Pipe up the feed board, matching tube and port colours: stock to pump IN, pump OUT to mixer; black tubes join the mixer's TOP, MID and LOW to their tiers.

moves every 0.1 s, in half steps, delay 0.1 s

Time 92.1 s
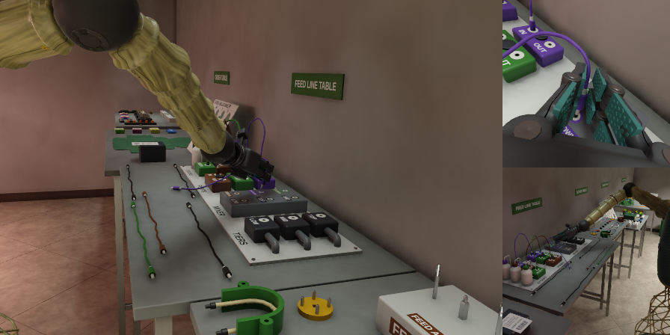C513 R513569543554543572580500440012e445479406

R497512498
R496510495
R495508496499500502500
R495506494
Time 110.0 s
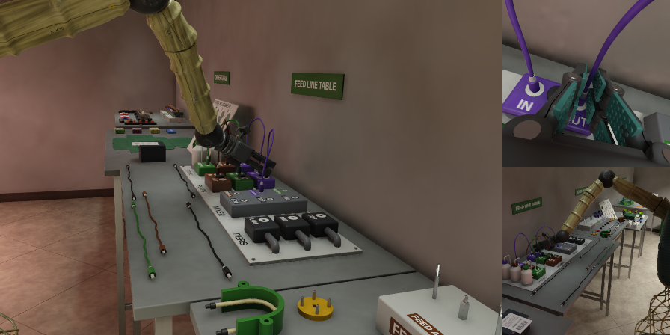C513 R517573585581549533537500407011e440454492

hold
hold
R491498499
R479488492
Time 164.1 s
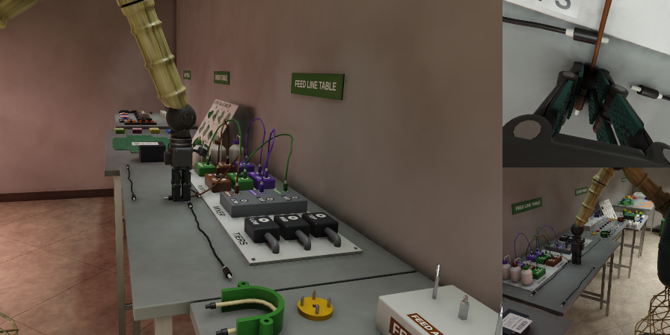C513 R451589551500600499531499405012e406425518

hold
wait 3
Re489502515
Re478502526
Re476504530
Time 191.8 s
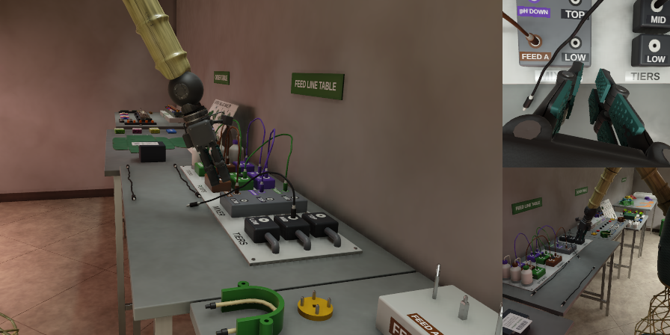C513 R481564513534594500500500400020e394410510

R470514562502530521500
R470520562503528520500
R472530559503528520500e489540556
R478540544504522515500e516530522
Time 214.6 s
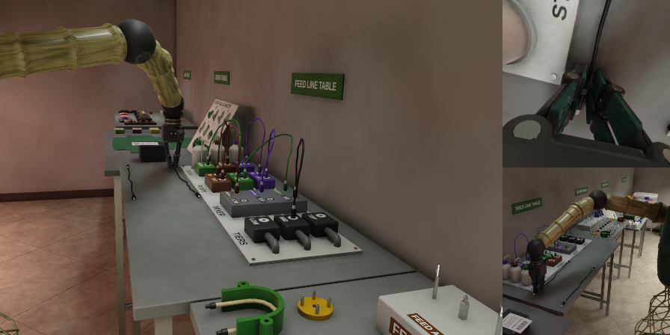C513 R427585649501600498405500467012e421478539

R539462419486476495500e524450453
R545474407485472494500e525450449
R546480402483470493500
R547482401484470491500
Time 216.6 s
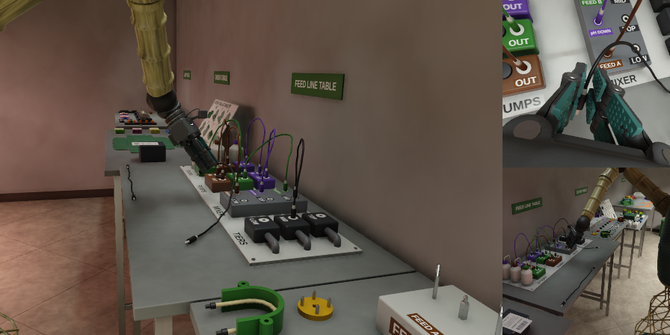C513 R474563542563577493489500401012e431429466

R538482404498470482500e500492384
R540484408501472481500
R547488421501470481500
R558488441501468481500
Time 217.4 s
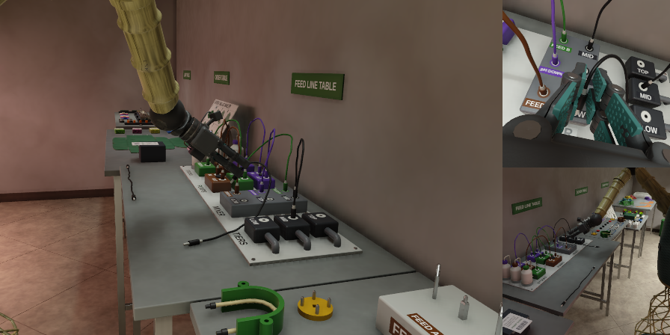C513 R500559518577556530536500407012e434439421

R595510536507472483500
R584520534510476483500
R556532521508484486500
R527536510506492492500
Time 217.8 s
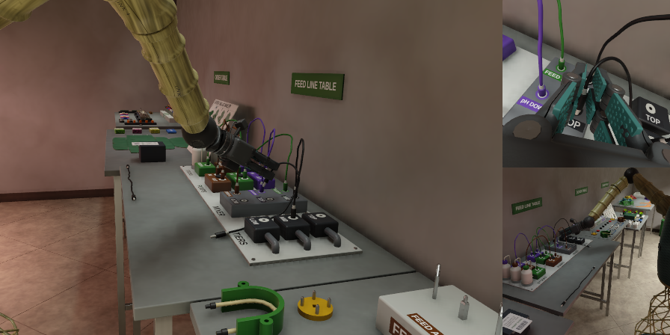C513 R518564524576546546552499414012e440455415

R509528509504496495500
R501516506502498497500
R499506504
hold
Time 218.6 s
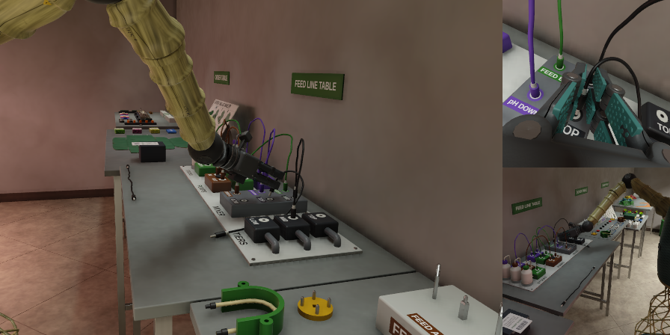C513 R519568525576543548553500415012e443461414

R504504505
R507508507
R502510504
R497510500
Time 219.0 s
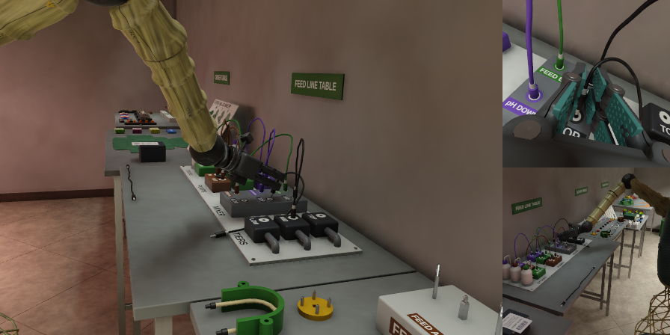C513 R520570526576544548553500415012e444462416

R495510496
R495508496
R492506497499500502500
R489506495496500505500
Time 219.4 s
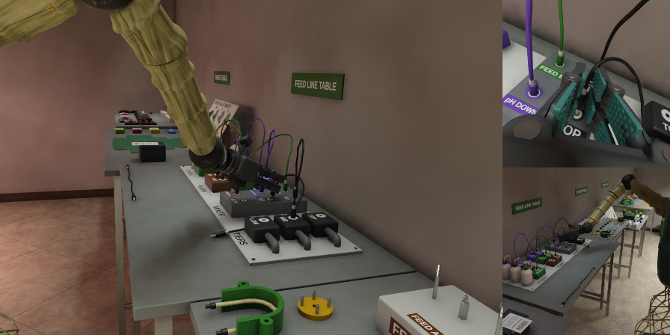C513 R519571525576543548553500415012e444463415

R487506493495500506500
R487504493496500509497
R487506493496500509500e494486501
R489506495
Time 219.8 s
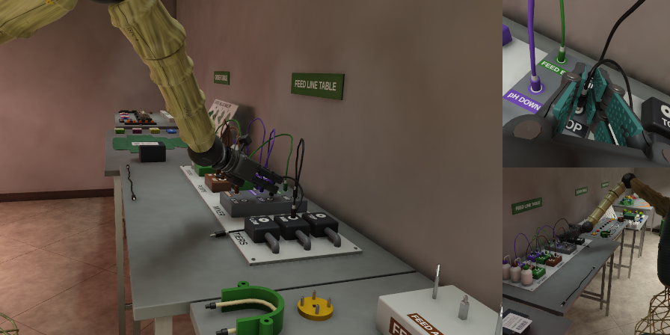C513 R518571524575547547553500415012e443461416

R491506496
R494506498
R497506500
hold
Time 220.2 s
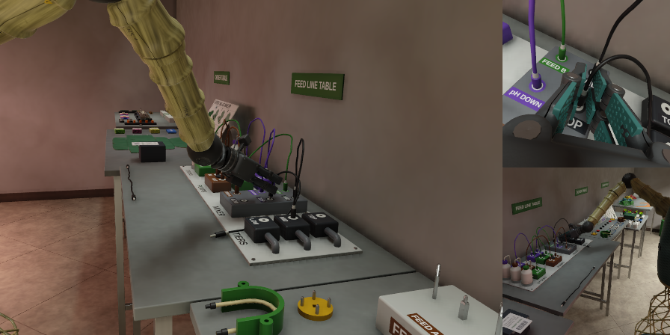C513 R517571524574547547553500415012e443460416

hold
hold
hold
R494506495
R492508494
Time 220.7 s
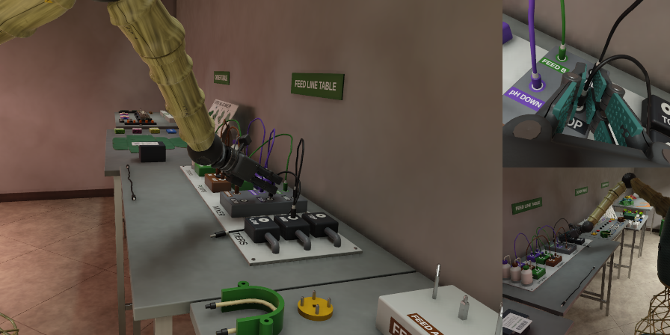C513 R517571524574548547553500415012e443460416

hold
R497506498498500503494
R497504500498500503494
R497504500499500502494
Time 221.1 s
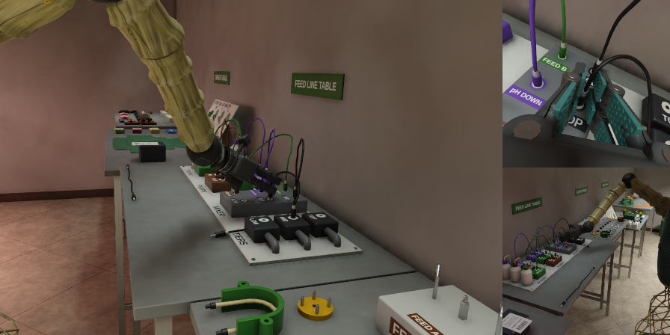C513 R517572524574548547553500415012e443460416

hold
R497506498
R497514498498500503500
R495526496496500505500
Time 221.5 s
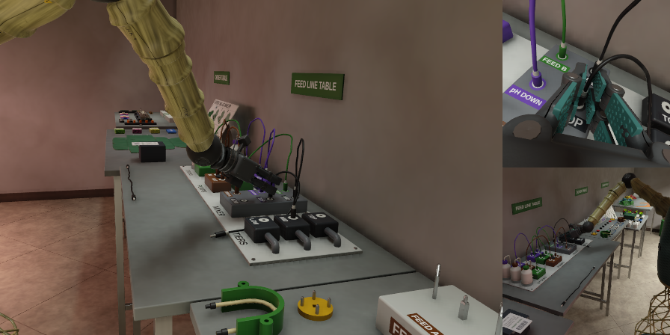C513 R517572524574548547553500415012e443461416

R496534495
R495540494497500508500
R495538494
hold
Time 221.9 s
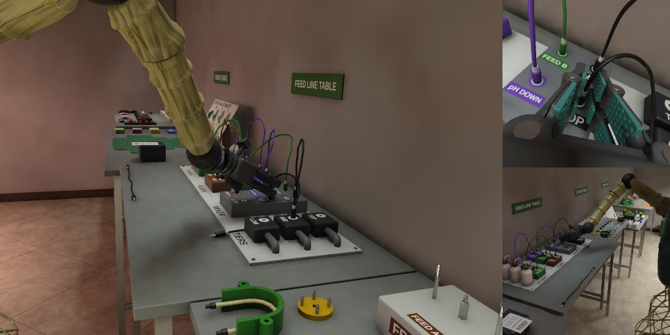C513 R517574524574548547553500415012e444462416

R498524496496500505500
R498510499498500503500
R498502499499500502500
R500496500
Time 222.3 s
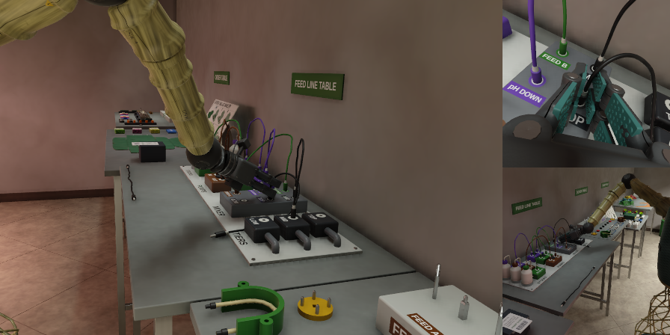C513 R517574524574548547553500415012e443461416

hold
hold
hold
R498496499500500500510
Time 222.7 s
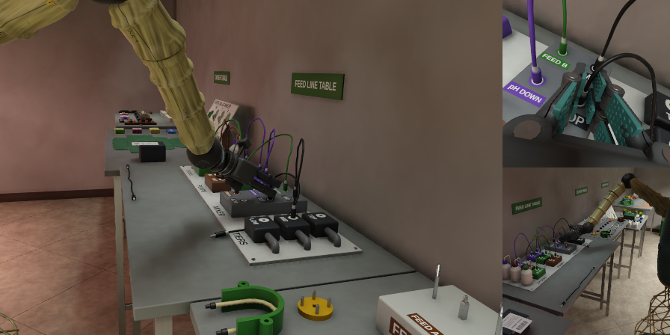C513 R517574524574548547553500415012e443461416

R498496499500500500508
hold
R499500502
R494496498
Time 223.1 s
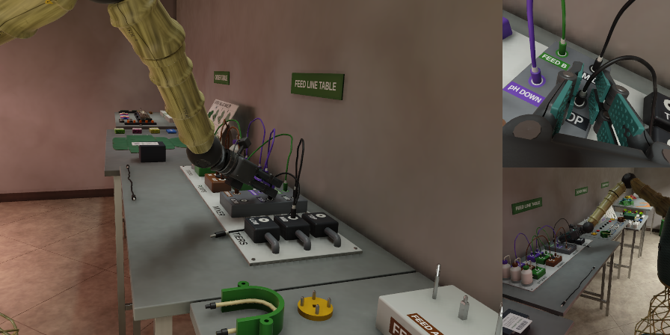C513 R517573523574548547553500415020e443461416

R480488490
R462474477499502502500e481478469
R444460465496502505500
R441456459491500513500
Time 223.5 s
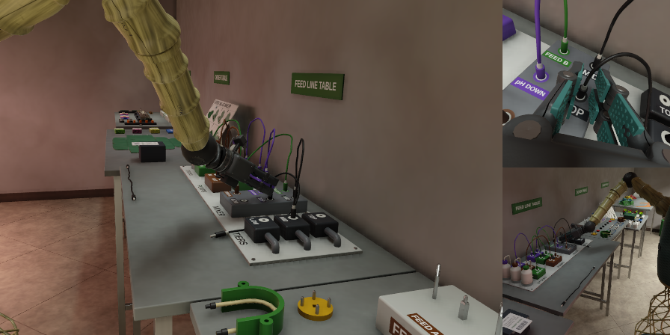C513 R511569520574549546553500415020e439455410

R446460458485500524500
R460470463481500530500
R469478468478502534500e443368589
R478484472479502532500
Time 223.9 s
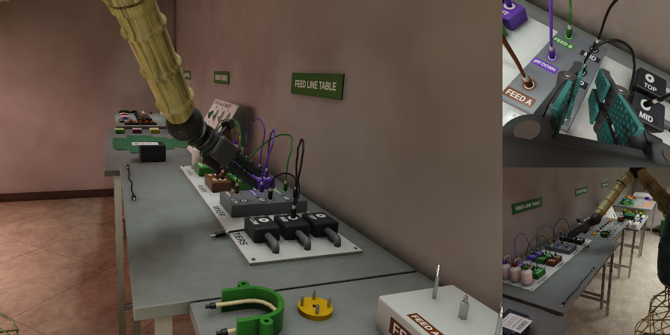C513 R501562511563566540553500415020e427431418

R485488477482502529500
R487492481484502525500
R488492482485502524500
R488494482485502524500
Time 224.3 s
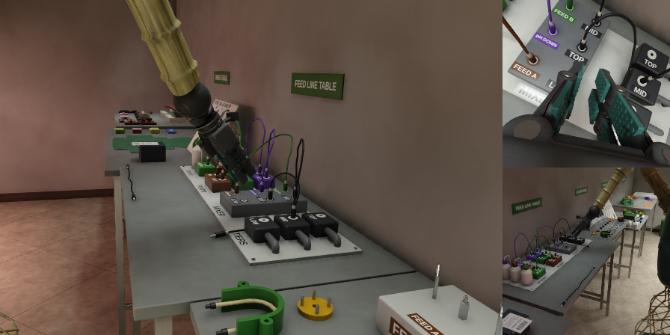C513 R497560506549582530552501415020e417412445

R488494482485500524500
R488496479483500527500e452478668
R484498474479502532500e459496666
R486502472479502532500e473516646
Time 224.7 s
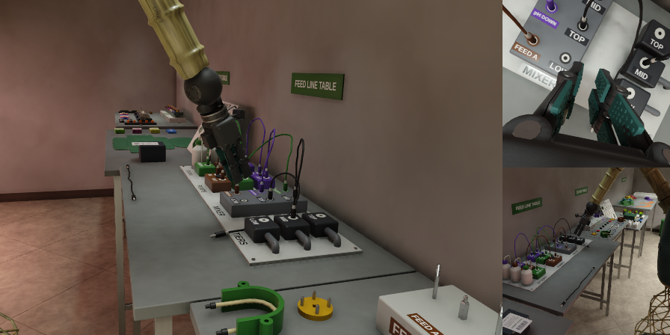C513 R494559501531593520552501414020e407407478

R487508471479502532500e487532624
R488526469479500532500e508548602
R491540469481500530500
R494550478486502522500
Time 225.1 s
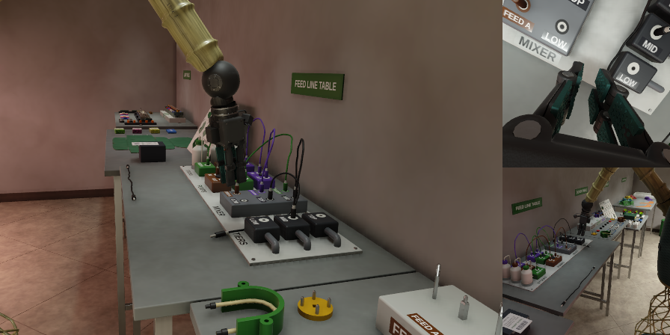C513 R491562494508600505551500414020e408415500

R495552489492502511500
R496538495
R497522498
R498508499
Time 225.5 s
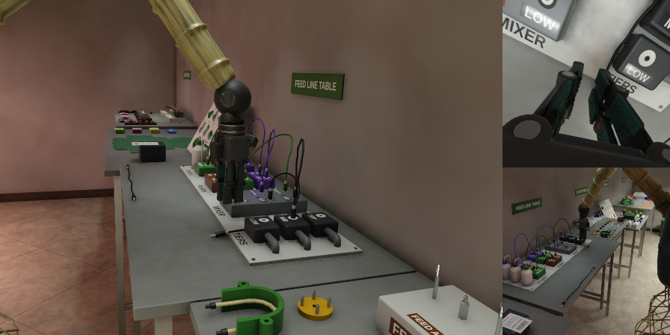C513 R491572492500600500550500413020e413422503

hold
R499500502
hold
R498500499
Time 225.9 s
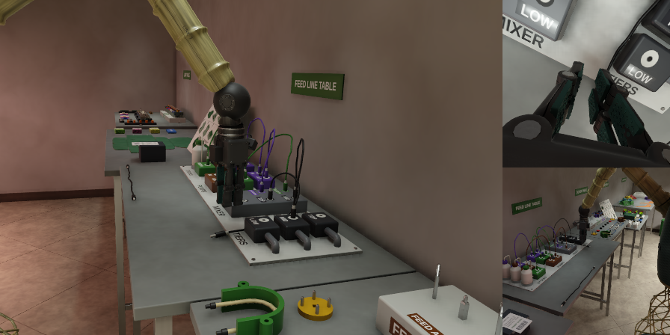C513 R490572492500600500550500413020e414422503

R497506490505502494500
R496514482509504484500
R496520472513506475500
R492524470516506472500
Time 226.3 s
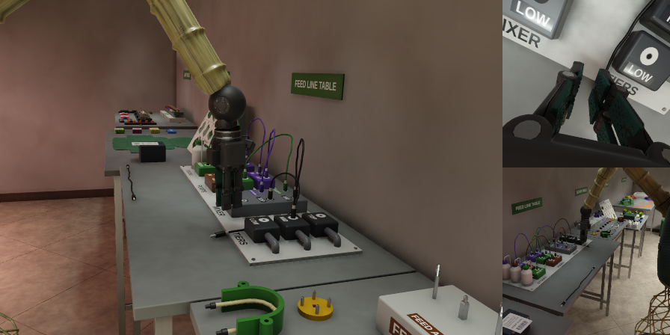C513 R490575489509600504548500412020e416418491

R491522471514506473500e526482358
R492518474512506477500e524494357
R494518478510504480500
R497522483508504481500
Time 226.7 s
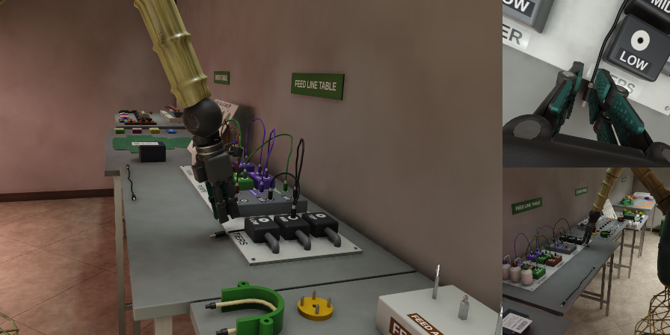C513 R489580483528595514544500410020e421417459

R501528488508504486500
R504528498506502492500
R508522503
R505514504
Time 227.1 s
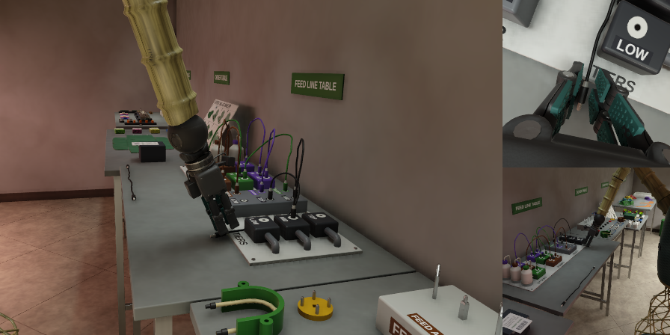C513 R489586481536592517542500409020e427424442

R502508504
hold
hold
R500500500500500500491
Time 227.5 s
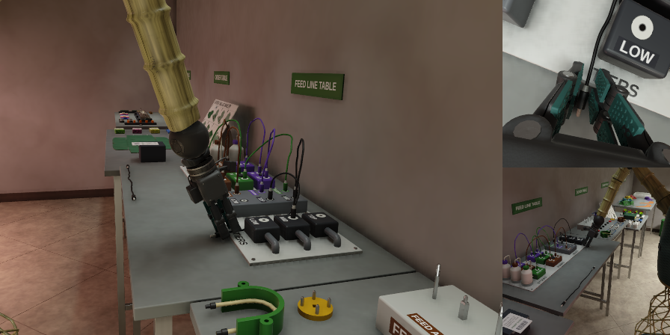C513 R490587481536592517542500409020e428425442

hold
hold
R499500502
hold
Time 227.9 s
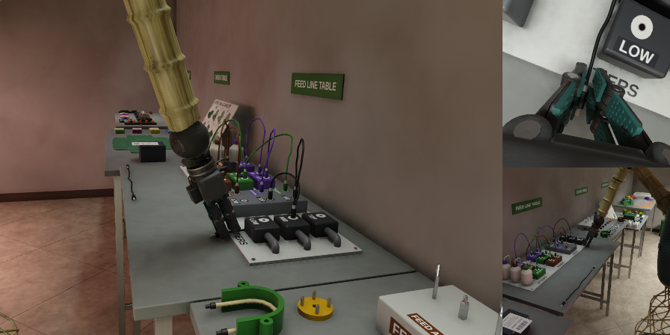C513 R490587481536592517542500409012e428425442

hold
R500488500
R498478499499500502500
R491470499494500508500
R487466498491500516500
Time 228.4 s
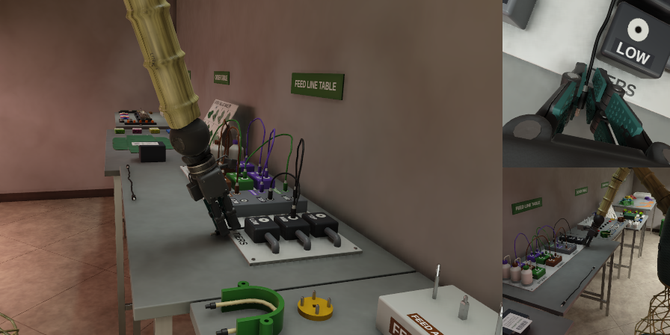C513 R490584481535592517542500409012e425420449

R485474497488500523500
R479492492486500529500e475496657
R478508489485500531500e486518643
R479516488485500531500e495536630
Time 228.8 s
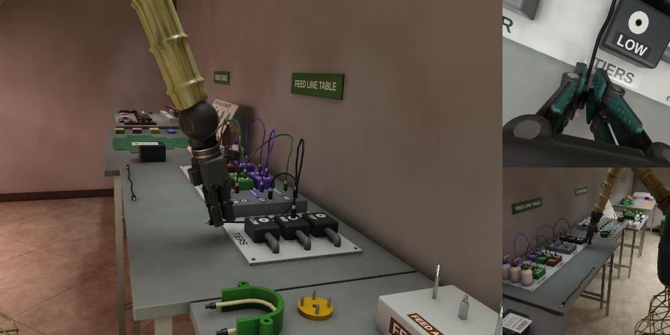C513 R486580479517598508543500410012e419418480

R483524493488500526500
R485532497492500519500
R491532496495500511500
R498524496
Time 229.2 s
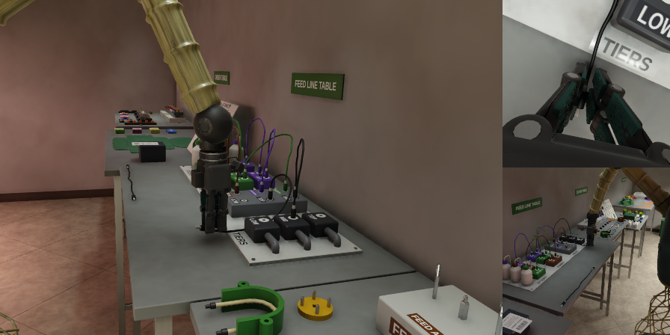C513 R482586478500600500543500410012e422426494

R498514499
R497508500500500500505
hold
hold
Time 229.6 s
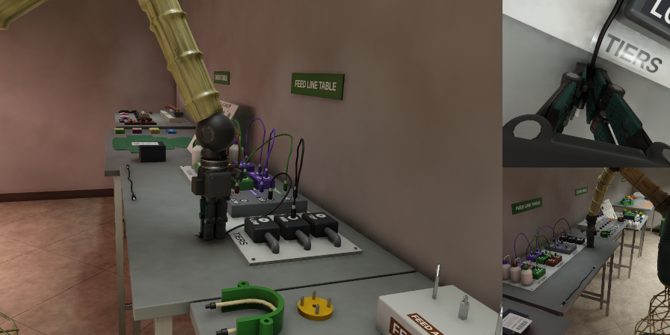C513 R482589478499600500543500410018e423428494

hold
R502502501
R503502502
R505504504
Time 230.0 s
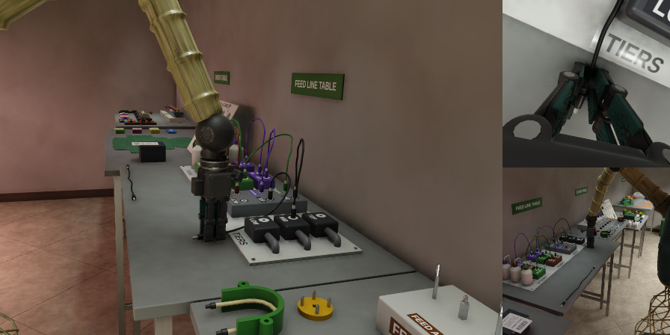C513 R482589478499600500543500410017e423428494

R505504504
R503504502500500500494
hold
hold
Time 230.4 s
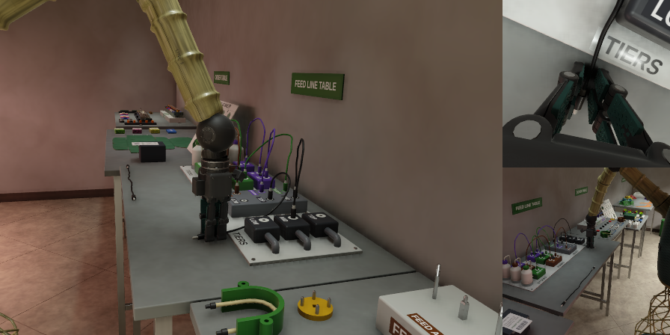C513 R482589478500600500542500409013e423428494

R502502501500500500497
hold
hold
R502502501500500500496
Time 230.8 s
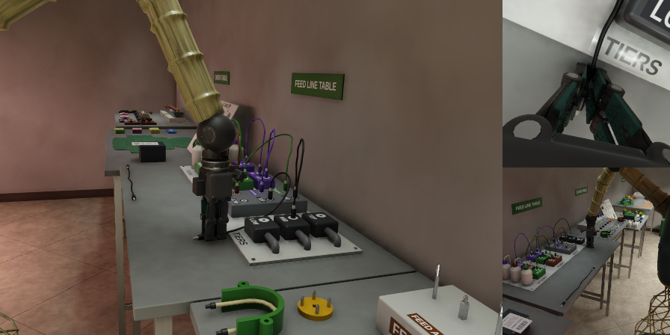C513 R483589478500600499542500409012e423428495

R502502501500500500509
hold
hold
hold
hold
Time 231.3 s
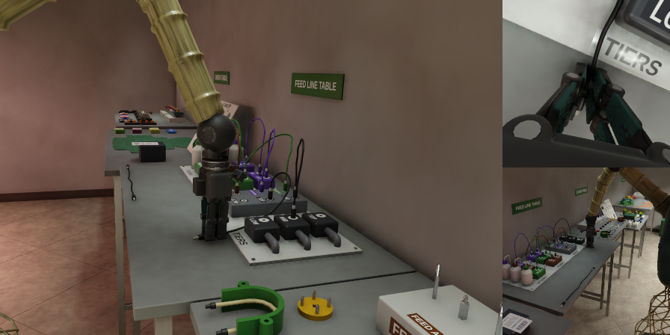C513 R483589478500600500542500409012e423428495

R500490500
R503474500501498498500
R510446497505496494500
R519424491507492487500e465444460
R531414485511486481500e464434430
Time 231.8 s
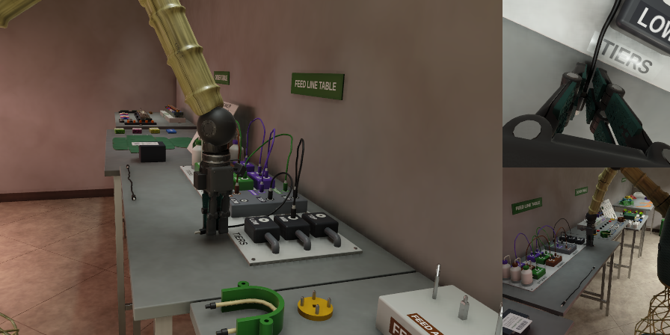C513 R484581477503600502544500410012e418420490

R537414483515482476500e469432393
R541416481516482475500e471438370
R543420482516482475500e470450360
R548424485518482476500
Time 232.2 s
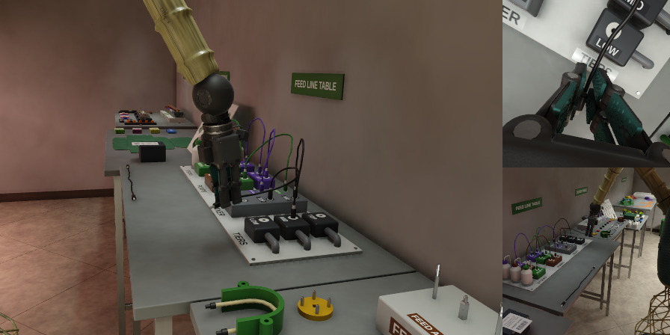C513 R493562473520597514556500417012e411407463

R551434490518482476500
R557446497519480477500
R562456503522480476500
R569466508522482476500
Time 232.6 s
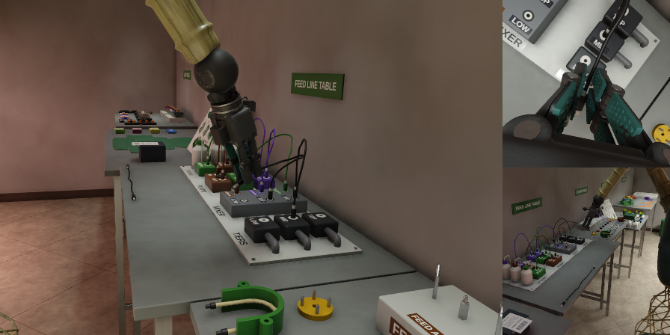C513 R505549471533589530567500426012e409407432

R574478514524482478500
R581488521525480479500
R583496525524480480500
R584502527524482480500e548616399
